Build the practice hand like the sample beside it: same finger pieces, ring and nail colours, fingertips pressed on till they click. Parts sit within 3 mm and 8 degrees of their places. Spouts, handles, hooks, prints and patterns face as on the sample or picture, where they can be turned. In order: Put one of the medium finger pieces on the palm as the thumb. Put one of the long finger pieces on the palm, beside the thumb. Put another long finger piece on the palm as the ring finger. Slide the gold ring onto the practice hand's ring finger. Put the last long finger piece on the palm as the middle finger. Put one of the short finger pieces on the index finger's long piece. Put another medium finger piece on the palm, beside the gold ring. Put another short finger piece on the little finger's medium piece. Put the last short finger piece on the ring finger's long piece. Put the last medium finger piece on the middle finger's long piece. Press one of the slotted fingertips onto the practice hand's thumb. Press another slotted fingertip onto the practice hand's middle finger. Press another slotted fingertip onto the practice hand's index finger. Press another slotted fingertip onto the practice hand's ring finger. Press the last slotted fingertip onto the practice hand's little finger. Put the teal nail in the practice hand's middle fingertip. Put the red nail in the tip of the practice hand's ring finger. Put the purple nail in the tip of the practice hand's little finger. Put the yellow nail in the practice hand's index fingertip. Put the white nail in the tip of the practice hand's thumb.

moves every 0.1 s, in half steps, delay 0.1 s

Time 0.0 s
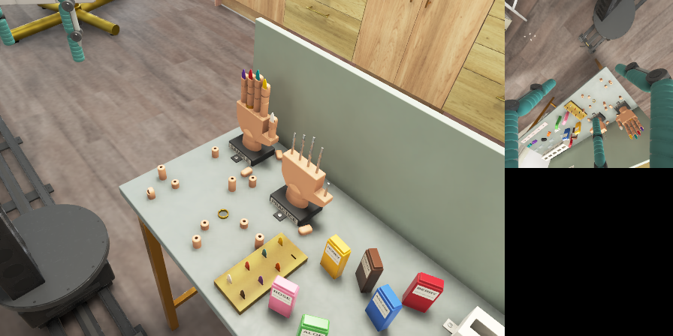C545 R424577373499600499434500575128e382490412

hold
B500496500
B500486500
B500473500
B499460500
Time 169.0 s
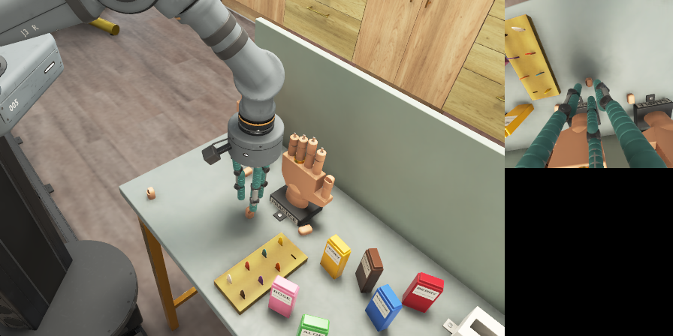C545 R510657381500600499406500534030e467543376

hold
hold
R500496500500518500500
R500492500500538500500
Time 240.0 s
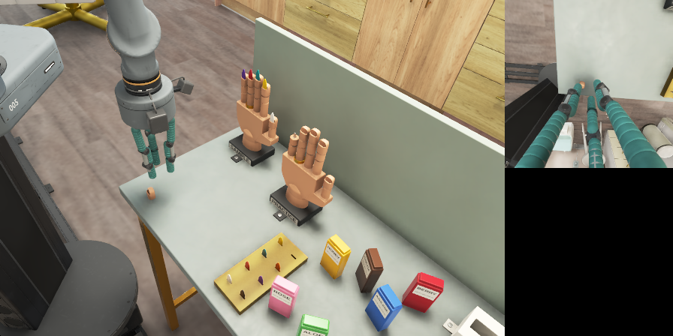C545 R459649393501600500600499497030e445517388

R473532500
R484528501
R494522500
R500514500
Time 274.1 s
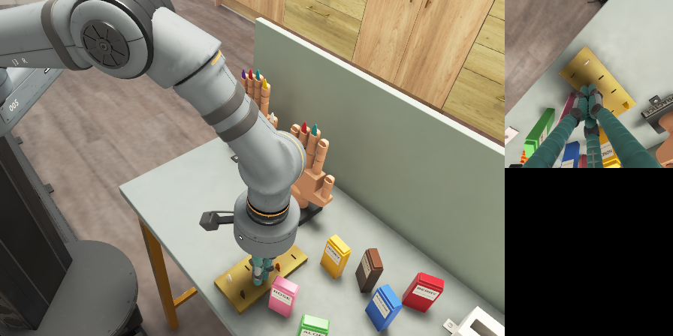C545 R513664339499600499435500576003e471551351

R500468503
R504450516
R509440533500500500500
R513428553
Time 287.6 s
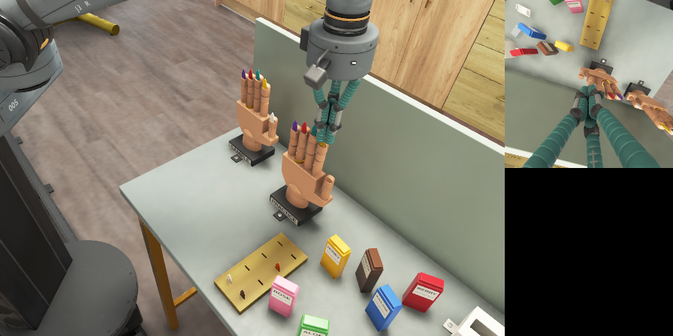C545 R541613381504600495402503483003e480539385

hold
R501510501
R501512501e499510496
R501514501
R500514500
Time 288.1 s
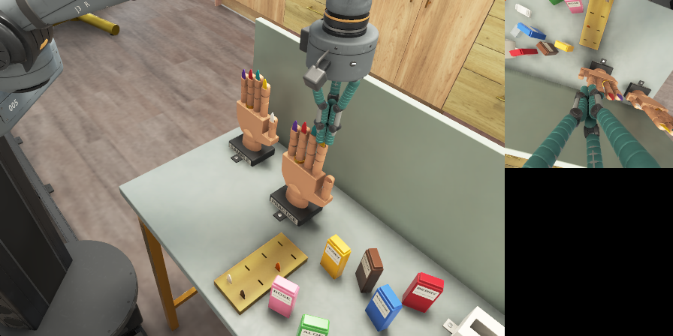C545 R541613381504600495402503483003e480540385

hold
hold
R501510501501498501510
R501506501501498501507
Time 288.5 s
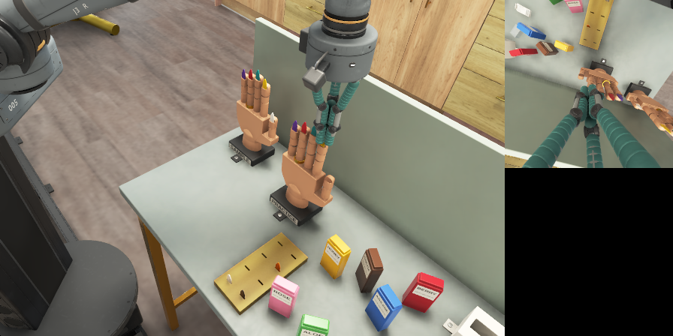C545 R541614381504600495402503483003e480540384

R501502501
hold
R500496500
hold
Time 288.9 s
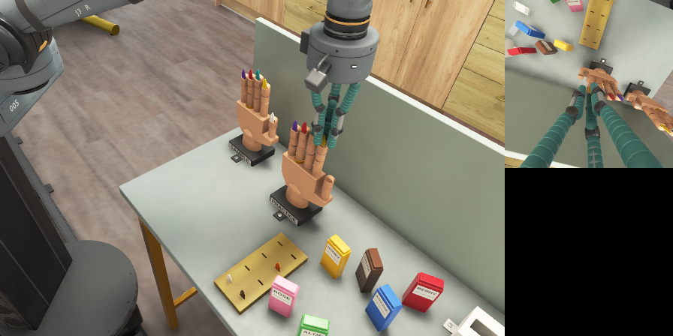C545 R541614381503600496402502482013e480540384

hold
hold
R500482500
R500466500
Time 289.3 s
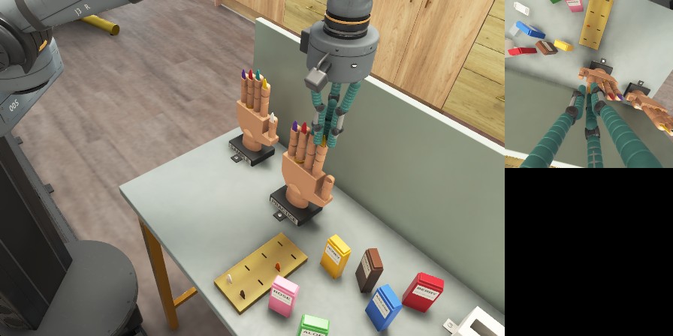C545 R541613381503600496402502482013e480540384

R493460493
R482466484
R463484463
R447506445
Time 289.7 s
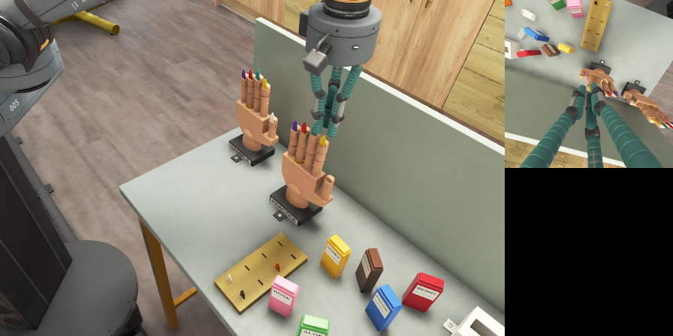C545 R539606378504600495402503482013e478536384

R439532437500502500500
R439552439
R441564445500500500500
R444568445
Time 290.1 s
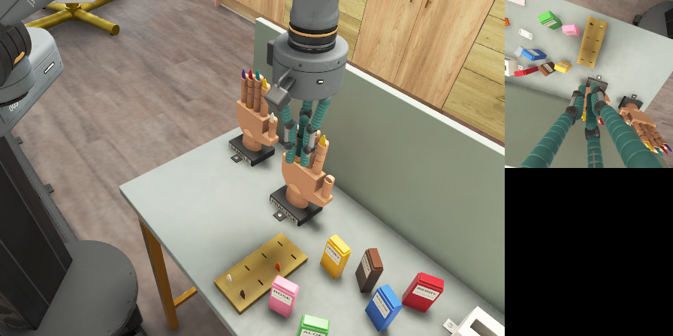C545 R526614365504600495402503482013e467527373

R444568445499500501500
R446570444
R447570445499500499500
R444570445
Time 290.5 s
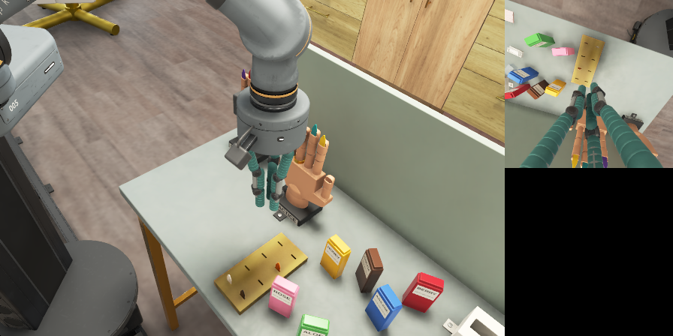C545 R514629353504600494402503482013e461526364

R448566450
R457560456
R466550466
R476538474
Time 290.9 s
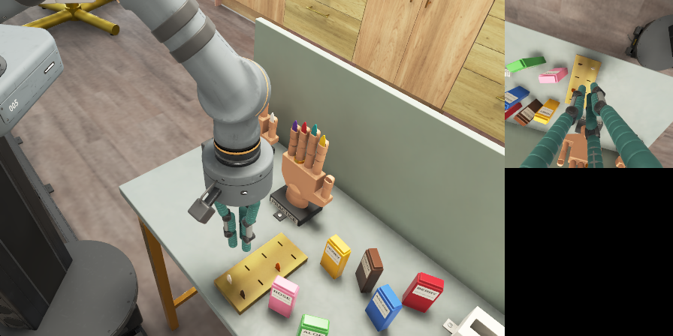C545 R503643343504600494402503482013e458529356

R481534479e494518481
R484534485
R489530491
R499524499
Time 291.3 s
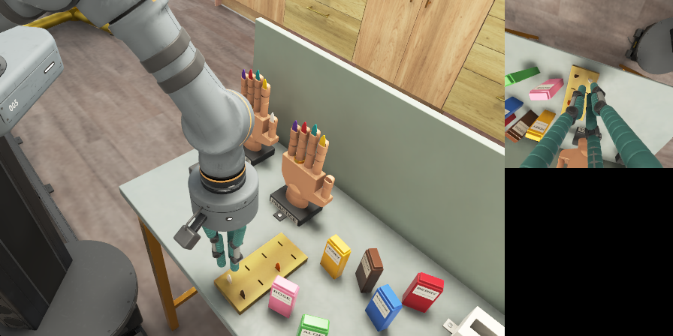C545 R499651339504600494402503482013e457533352

R501514501
hold
hold
hold
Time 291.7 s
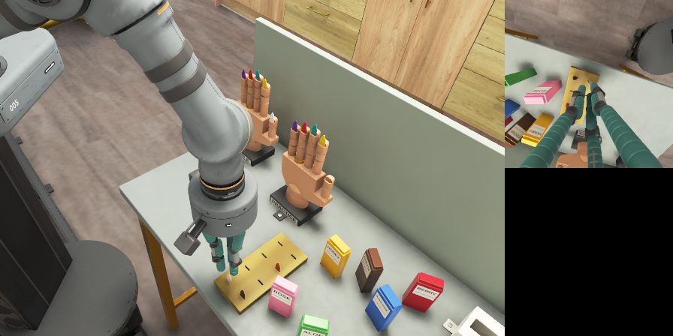C545 R499654339504600494402503482013e459535351

hold
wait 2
R504512496
R507526493
R506534495
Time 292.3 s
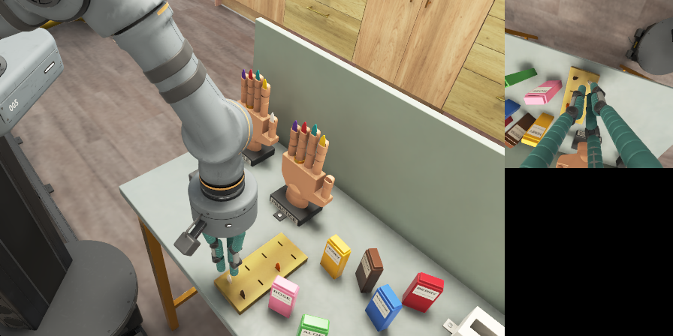C545 R499654339504600494402503482013e459536351

R502536496
R500530497
R500524500
R500514500
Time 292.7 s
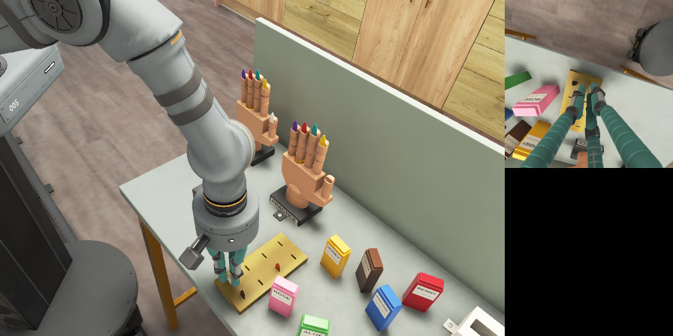C545 R500662338504600494402503482013e462541350

R500504500
hold
R500500500500500500487
R500500500
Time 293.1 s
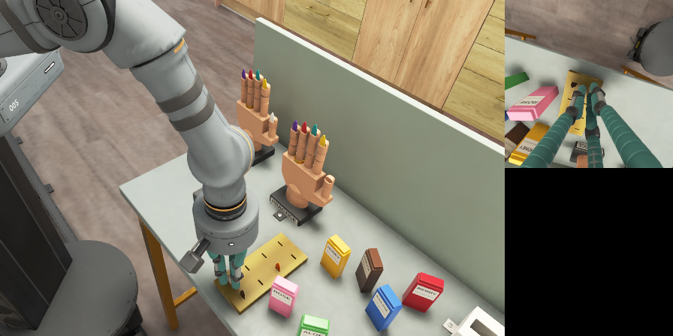C545 R500664338504600494402503482013e463543350

hold
hold
hold
hold
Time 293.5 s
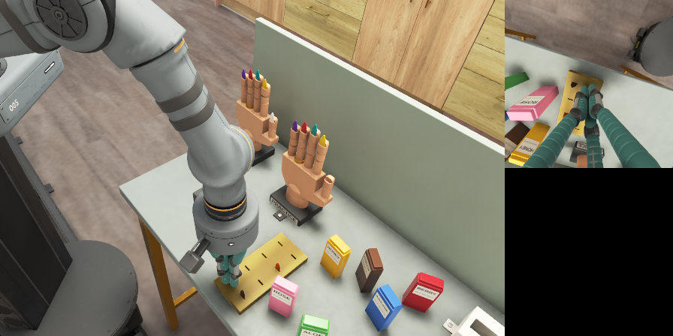C545 R500664338504600494402503482003e463543350

hold
hold
R500484500
R503468503
R518456513
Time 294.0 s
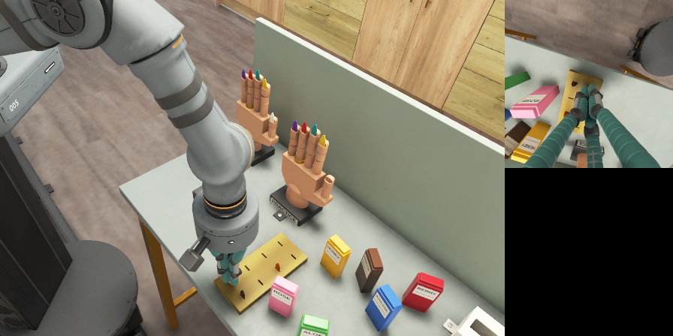C545 R500661338505600494402503482003e462542350

R534450528
R553444543
R569442554
R573442558
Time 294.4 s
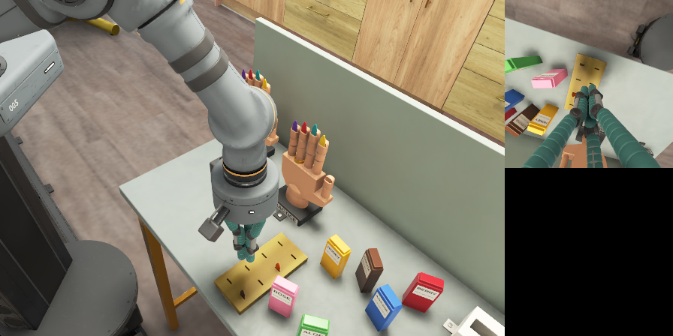C545 R509650345504600494402503482003e463536355

R574442560
R574444560
R574444560
R574446560
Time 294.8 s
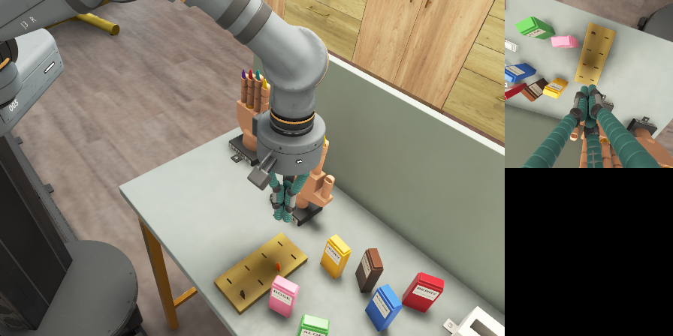C545 R525637358504600494402503482003e469536366

R573446558
R564456549
R555466542
R544478533
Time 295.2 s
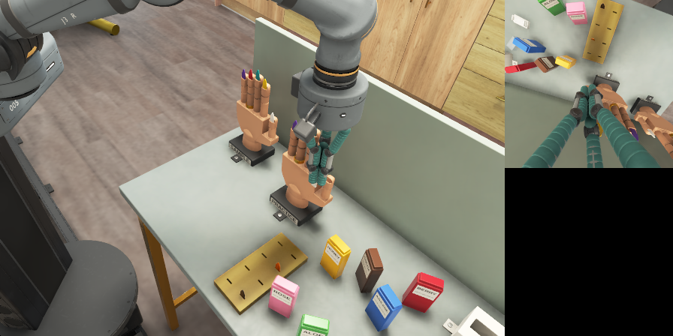C545 R540626370504600494402503482003e478541376

R533488524
R521504514
R510514505
hold
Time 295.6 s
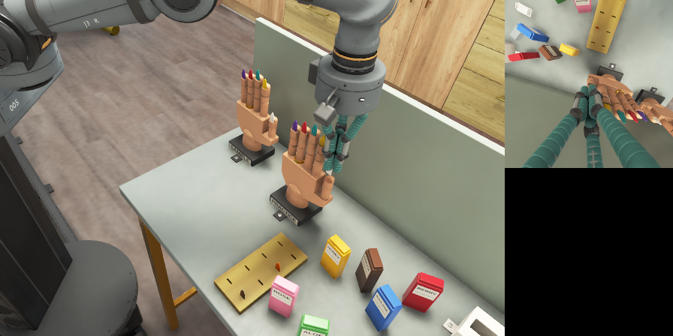C545 R546625374504600494402503483003e484548382

R500502500
hold
hold
hold
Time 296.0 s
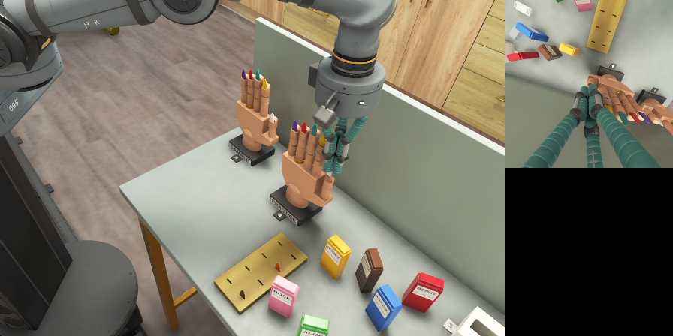C545 R546625374504600494402503483003e484549382

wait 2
R500504500
R500508500
R500510500
R500510500
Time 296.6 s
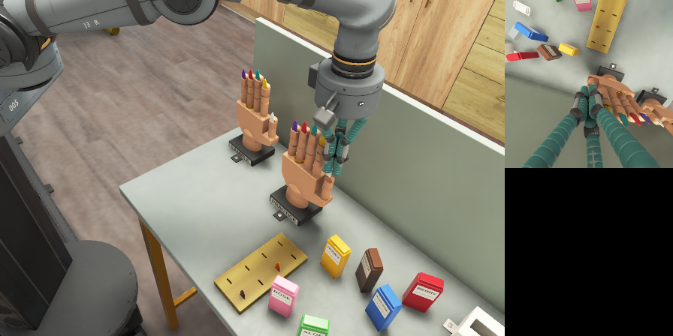C545 R546626374504600494402503483003e484549382

R501510501
R504508502
R504508502
R501510501
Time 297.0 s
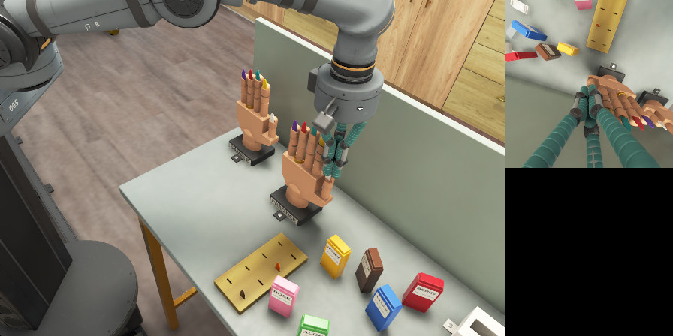C545 R546628374504600494402503483003e485551383

R501510501
R501510501
R500510500
R499512501
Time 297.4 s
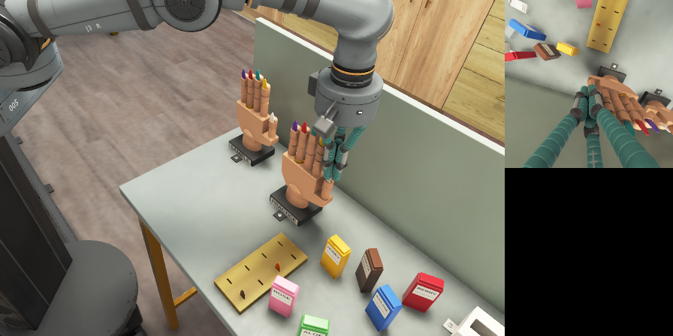C545 R547630375504600494402503482003e485552383

R500510500
hold
hold
hold
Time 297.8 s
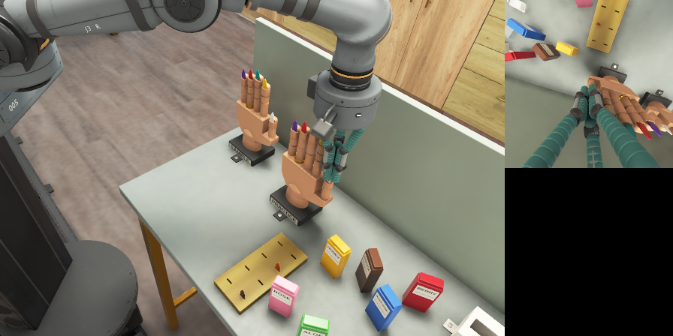C545 R547631374504600494402503482003e485552382

R501502501500500500510
R501500501500500500507
hold
hold
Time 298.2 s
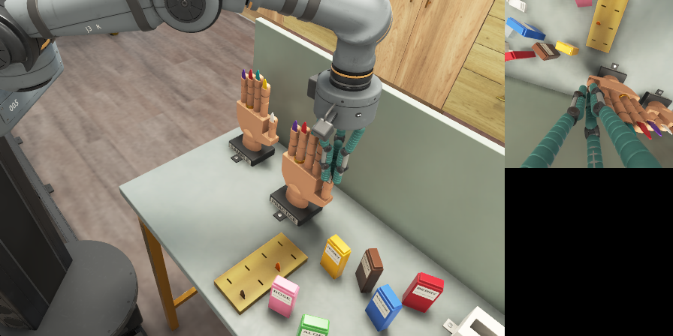C545 R547631375504600494402503482013e485552383

hold
hold
hold
R500486500
R500470497
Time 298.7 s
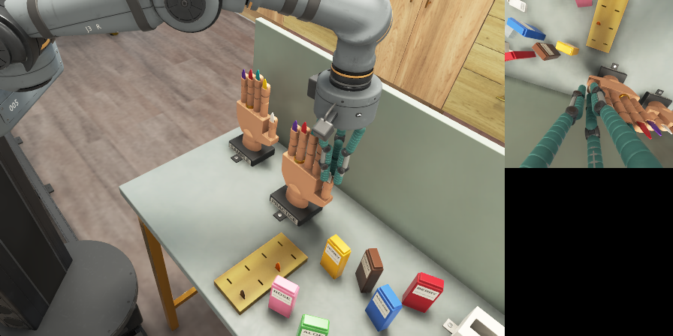C545 R547631375504600494402503482013e485552383

R495458491500498500500
R486456485501496501500
R466466469501494501500
R447480454503492503500
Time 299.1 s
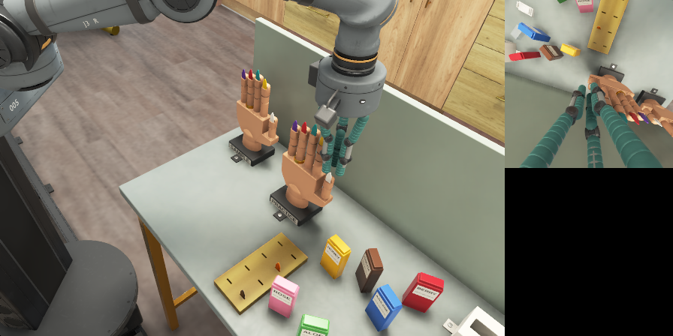C545 R546623373504600494402503481013e484547382

R430488448504490504500e448440447
R423492451504490504540e444446448
R418496461504490504540
R415496467504488504540
